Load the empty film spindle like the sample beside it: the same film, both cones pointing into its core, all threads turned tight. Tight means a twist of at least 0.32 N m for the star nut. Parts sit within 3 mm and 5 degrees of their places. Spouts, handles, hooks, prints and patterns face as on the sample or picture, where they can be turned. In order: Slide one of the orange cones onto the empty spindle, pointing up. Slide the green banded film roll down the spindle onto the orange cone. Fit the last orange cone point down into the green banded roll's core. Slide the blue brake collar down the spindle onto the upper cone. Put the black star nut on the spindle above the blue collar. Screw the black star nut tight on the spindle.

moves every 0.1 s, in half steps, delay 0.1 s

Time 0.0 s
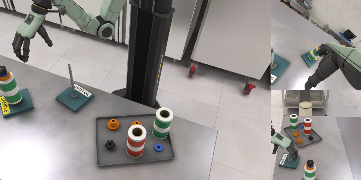C547 R403673463500600500440500420115t519487648i527625649m505626650r484626645e469677522

hold
R504498499500498502500t500503501i500496501m500496500r500496500
R513494495500494502500t500507501i500493501m500493500r500493500
R527490489497486503500t500510501i500491500m500490500r500490500
R543486483496478507500t500511500i500491500m500489500r500490500
R556482479496470511500t500510500i500490500m500489500r500490500
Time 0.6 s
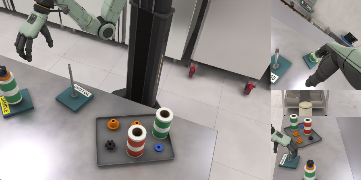C547 R408671461496600498448497414098t520498649i527614650m505615650r484615645e471678522

R563480475493466513500t500510500i500490500m500489500r500489500
R565480473493466513500t500510500i500489500m500490500r500489500
R565482475494466511500t500501500i500501500m500499500r500494500
R565480475494464511500t500511500i500495500m500497500r500495500
R565480475494464511500t500500499i500498500r500499500
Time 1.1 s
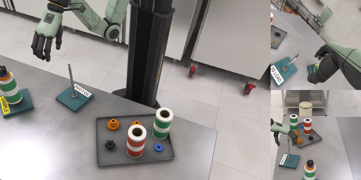C547 R425666454486598489480487403077t520509649i527605650m505605650r484602645e477680523

R565482475494466511500t500503500m500495500r500497500
R563482475494466511500t500501500i500499500m500499500
R561486474494464511500t501517499i500491499m500496499
R558490476494464511500t500501500i500499500m500498500
R556496475494466511500t500503500i500497500m500497500
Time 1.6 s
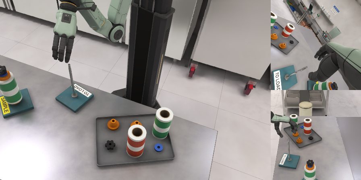C547 R442661446479595478515481403057t520521648i527596650m505599649r484599645e482681522

R555502473493466513500t499493500i500503500m500500501
R553510473493464513500t500496500i500501500
R551518472494464511500m500501500
R547526471492466510500
R543534470492466510500
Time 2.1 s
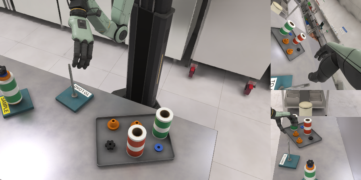C547 R457665438477591465548479415066t520514649i527599650m505599650r484599645e488683524

R542540468492466510500
R540548468490466510500
R538554467489466512500
R538560465489464512500
R538564465490464510500
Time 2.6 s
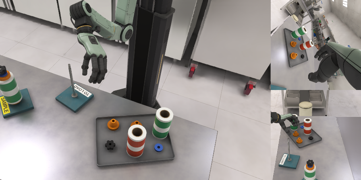C547 R468678428481585450575480437066t520514649i527599650m505599650r484599645e494684528

R536566465490466510500
R536568465489466512500
R538568465489466512500
R540568468489466512500
R542566468489466512500
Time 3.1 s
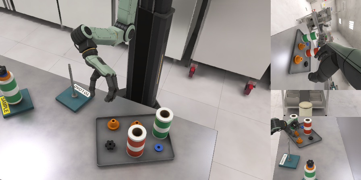C547 R479697418491578438593484467066t520514649i527599650m505599650r484599645e496684529

R537558469492470510500
R532548474494476509500
R524536483494482507500
R514524491495488505500
R507512495498492502500
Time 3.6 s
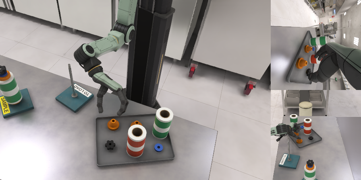C547 R487709412498573432599491488066t520514649i527599650m505599650r484599645e495684525

hold
hold
hold
hold
R503508495500498502500
R506516489499496504500
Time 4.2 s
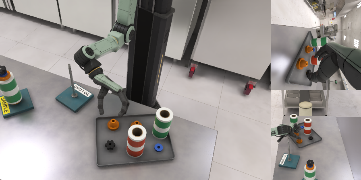C547 R488710411500573431599491490066t520514649i527599650m505599650r484599645e495684524

R509526486497494503500
R509536486498494502500
R506540491
R502540498
R500538502
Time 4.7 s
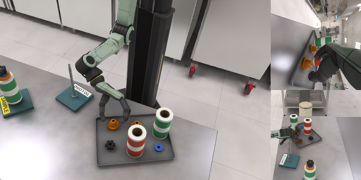C547 R490719408501572430600493494066t520514649i527599650m505599650r484599645e495683523

R500536502
R500530502
R500522500
R500512500
hold
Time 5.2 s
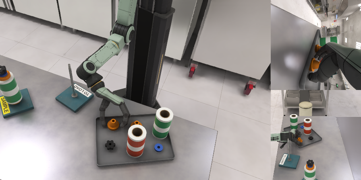C547 R489726408501572430600493494066t519514649i527599650m505599650r484599645e495684523

hold
Rt500504500i500497500m500496500r500497500
Rt500507500i500493500m500493500r500493500
Rt500511500i500490500m500490500r500490500
Rt500511500i500489500m500490500r500489500
Rt500502500i500498500m500499500r500494500
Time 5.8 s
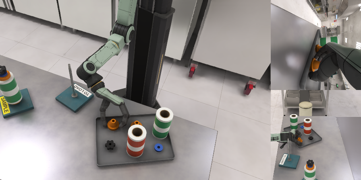C547 R489726408501572430600493494049t519522649i527591650m505590650r484591646e495684523

Rt501513498i500493499m500498499r500497500
Rt503527493i500485497m500495498
Rt503536489i500478495m500490497
R500492500i499477494m500493498
R500480500t504533490i499471493m500493499r500497500
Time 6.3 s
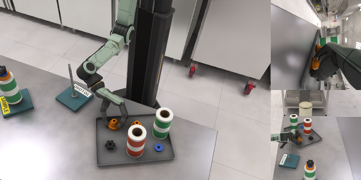C547 R489726408501572430600493494039t518529647i528592650m505582648r484586645e495684523

R500466500t506533490i499469492m500493499r500495500
R500450500t506532490
R500450500t506530491i498475494m500495499
R500462500t505526493i498477495m500497499
R500478500t505523494i498479495m500499499
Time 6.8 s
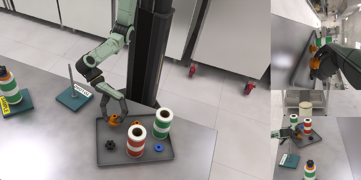C547 R489716408501572431600493494038t519529648i528591650m505580648r484581645e495683523

Rt504521495i499480496
R500498500t504519496i498481497m501500500
Rt503519496
Ri499479496
R497494503t502519496
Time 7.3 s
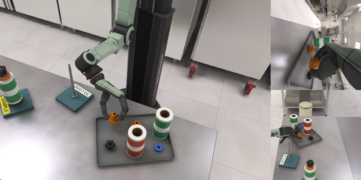C547 R489714408501572431600493494039t520528648i527592651m506581648r484581645e495683523

R494486507500502502500t502518496i499481496
R486474515500506502500
R476458526502510500500t503518496
R462444533502512500500
R451436537500514500500
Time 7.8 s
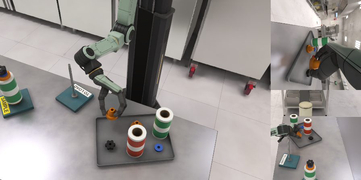C547 R485706413497572431599494489040t520527648i527591650m506581648r484581645e495684526

R446434542500514498500
R444434543500514498500
R444434543500516498500
R444432543500516498500
R444432543500516500500
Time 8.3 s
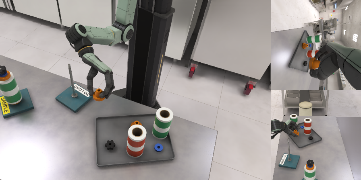C547 R470688424488572432596492475040t520527649i527591650m506581648r484581645e492684528

R444432543500516500500
R444434543500516500500
R441434545502516498500
R441442547502516498500
R437452548500518500500
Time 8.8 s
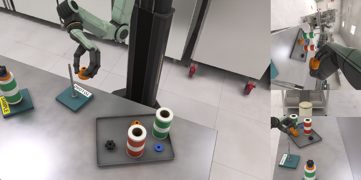C547 R454670437479573434592491461040t520527649i527591650m506581648r484581645e485683526

R441470547500518498500
R448490540500514498500
R459504528500510498500
R474510517502508500500
R486508507502506500500
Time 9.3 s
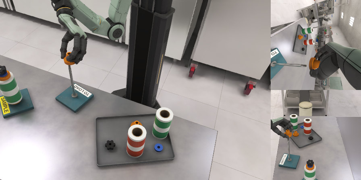C547 R440666447472573437586490450040t520527649i527591650m506581648r484581645e481682529

hold
hold
hold
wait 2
R502506498501500504500
R503512497501500506500
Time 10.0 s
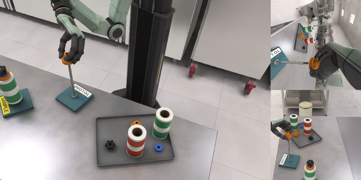C547 R439667448471573438585491448040t520527649i527591650m506581648r484581645e482682529

R503516497501500506500
R502520498
R502520500
R500522500
R500534500
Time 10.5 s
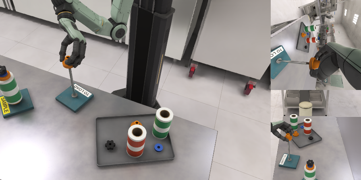C547 R440672447468572439585494448040t520527649i527591650m506581648r484581645e486683531

R500550500
R500572500
R502588500t501518496i500481496
R500596500
R500596500
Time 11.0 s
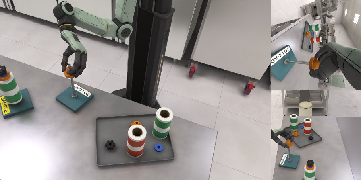C547 R440690447468572439585494448040t520527649i527590650m506581648r484581645e495685537

R500598500
R500594500
R500580500
R500564500
R500544500
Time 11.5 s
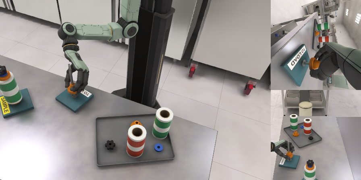C547 R440715447468572439585494448040t519527649i527590650m506581648r484581645e501686541

R500528500
R500512500
hold
hold
R500502500t502514497i500486498
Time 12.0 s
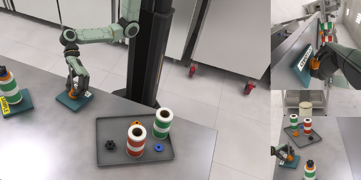C547 R440720447468572439585494448040t519526648i528590650m506581648r484581645e501686541

Rt501505499i500495499
Rt500499500i500501500m500501500
Rr500501500
Ri500501500m500502500r500502500
Rt500499500
Rt500497500i500503500m500503500r500504500
Rt501493500i500506500m500509501r500509500
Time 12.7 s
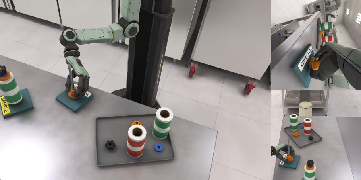C547 R440720447468572439585494448045t518524649i527593650m506583648r484584645e501686541

Rt501491500i500508500m500513501r500514500
Rt501490500i500509500m500514501r500514500
Rt500490500i500509500m500513501r500513500
Rt500489500i500510499m500512500r500511500
Rt500489500i500510499m500511500r500511500
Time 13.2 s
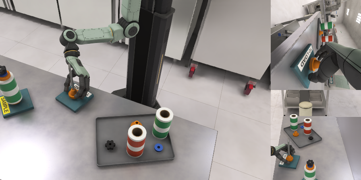C547 R440720447468572439585494448077t519509649i528607650m506603650r484604646e501686541

Ri500506500
Ri500502500
Rt500499500i500498500
R502498500i500497500
R505490507
R507480514500498500500
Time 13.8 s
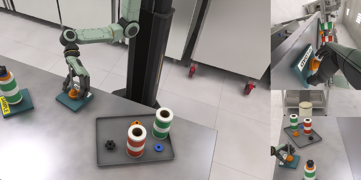C547 R440720447468572439585494448090t519502649i528611650m506610650r484611646e502686541

R515464526498494500500
R530452533496490499500
R554452524494480501500
R576458508490470500500
R590468491486466499500
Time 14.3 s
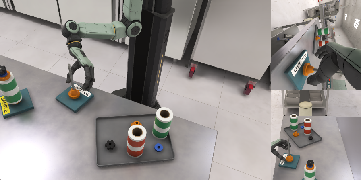C547 R449709453475570433591492459090t519502649i528610650m506610650r484611646e507686544

R592476473486466499500
R590484460486468499500
R588488452484468499500
R589494450482470500500
R589496448482472500500
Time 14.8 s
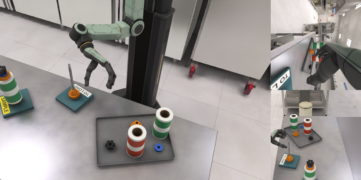C547 R475703443497560420599489488090t519502649i528610650m506610650r484611646e508686546

R591496450482474500500
R592496454481476502500
R595498459479478502500
R598500462479478502500
R597500466481478502500
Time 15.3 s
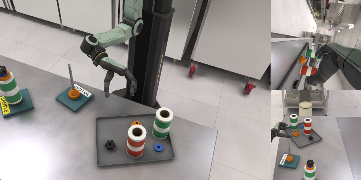C547 R500702430514546412599491512090t519502649i528610650m506610650r484611646e507686547

R597498466481480502500
R595500465481480502500
R593500467482480500500
R582500473484482501500
R564500477487486501500
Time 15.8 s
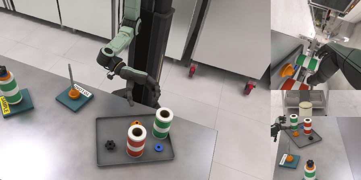C547 R527701421529531410595497530090t519502649i528610650m506610650r484611646e505686544

R544500485492490500500
R528500492494494501500
R513498495
hold
hold
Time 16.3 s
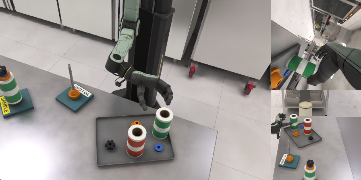C547 R536701418534526410593500536090t519502649i528610650m506610650r484611646e504686541

hold
hold
R506502491
R510504482
R515508466500498498500
R518512455
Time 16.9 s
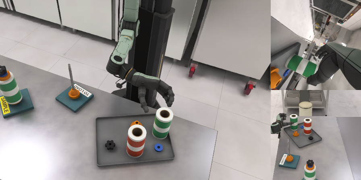C547 R538702414535526410593500536090t519502649i528610650m506610650r484611646e504686537

R519512451
R518512455
R513508468
R508504481
R504500491
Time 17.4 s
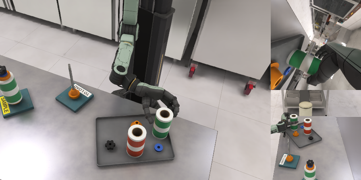C547 R542705404536526410593499537090t519502649i528610650m506610650r484611646e503685528

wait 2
Rt500502500i500498500m500498500r500499500
Rt500505500i500495500m500495500r500496500
Ri500495500
Rt500505500i500495500m500495500r500496500
Rt500504500i500495500m500495500r500496500
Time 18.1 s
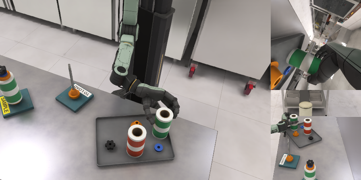C547 R542705403535526410593499537079t519506649i528605650m506605650r484607646e503685527

Rt500504500i500495500m499495500r500495500
Rt500504500i500495500m499495500r500495500
Rt500504500i500495500m500495500r500495500
Rt500504500i500495500m500495500r500495500
Rt500499500i500495500m500495500r500495500
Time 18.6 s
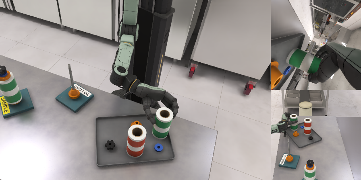C547 R542705403535526410593499537067t519511649i527597650m505598650r484600646e503685527

Rt500501500i500499500m500499500r500494500
Rt501516499i500493499m500497499r500494500
Rt502533495i499486498m500494498
Rt503542492i499479497m500490498r500494499
hold
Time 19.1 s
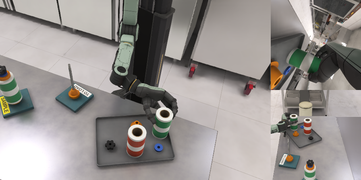C547 R542705403535526410593500537063t519513648i527596650m505596649r484596646e503685527

R500494500t503541491i500476496m501487498
R500484500
R500472500
R500466500498500500500i499477496
R500470500
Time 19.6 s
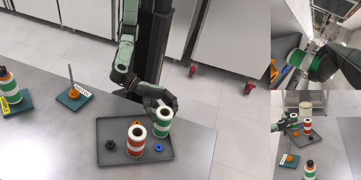C547 R542700403535526410593500537063t521514649i528595650m505595650r484595645e503685527

R500480500
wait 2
Rt500541491
R500498502
hold
R491492504500502500500
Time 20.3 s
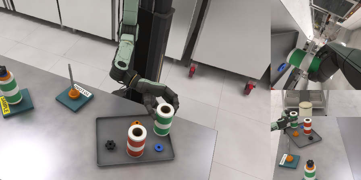C547 R542697403535525410593500537063t521514649i527595650m505596650r484595645e503685527

R477486509500504500500
R459474518500506500500
R442464524500508500500
R428454530500510500500t499541491r501494499
R421450534500512500500
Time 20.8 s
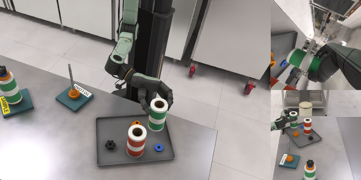C547 R531691408531526408595500532063t521514649i527595650m505596650r484595645e502685533

R419446536500512500500
R417446535500512500500
R417446533500514500500
R419446534500514500500
R419446536500514500500
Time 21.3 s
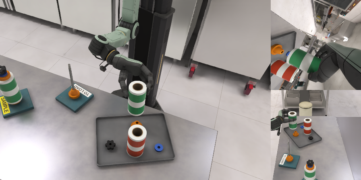C547 R508677417520526406598500521063t520514649i527595650m505596650r484595645e501686537

R416448537500514502500
R417448535500514502500
R419448536500514500500t498541491
R418448538500516500500
R418448538500516502500
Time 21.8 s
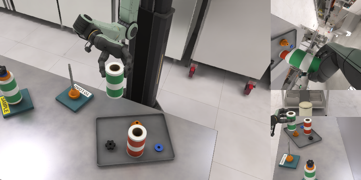C547 R486663428508527404600500508063t520514649i527595650m505596650r484595645e498685535

R416446537500514502500
R416446537500514502500
R418450538502516502500
R418450540502516500500
R416456539500516500500
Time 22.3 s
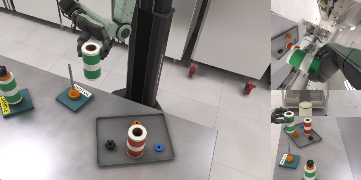C547 R463649438495527404600502495063t519514649i527595650m505596650r484595645e486684531

R418464538500516502500
R427480533500514500500
R439496526500512500500
R457506517500508500500
R476508509500506500500
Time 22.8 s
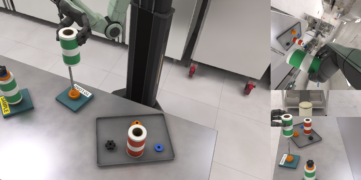C547 R443643447483527405599502483063t519514649i527595650m505596650r484595645e478682531

R489504504
hold
hold
hold
hold
R503510497500500498500
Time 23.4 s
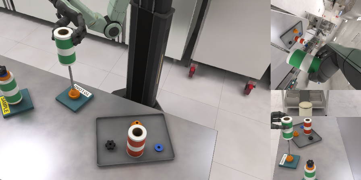C547 R441644448481527406598502481063t519514649i527595650m505596650r484595645e478682532

R503524495501500494500
R501538496
R500550500
R500566500
R502580500
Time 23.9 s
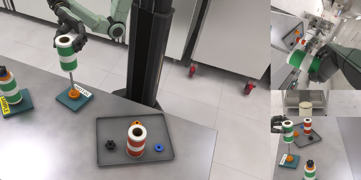C547 R441657447482528406598499481063t519514649i527595650m505596650r484595645e485684535

R502588500
R500590502
R500590502
R500586500
R500574500
